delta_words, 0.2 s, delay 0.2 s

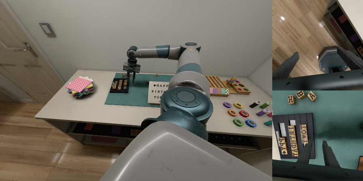R -45 521 620, -9 100 2, 97 10 -21, 32. L -555 326 39, 0 100 0, 57 0 82, 128. Base. Head -55 46. Camera 589, 0 72 70, 100 0 0

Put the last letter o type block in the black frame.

R right 137 up 2 away 10 tipnear 1 cw 29 tipright 2 L right 1 tipaway 0
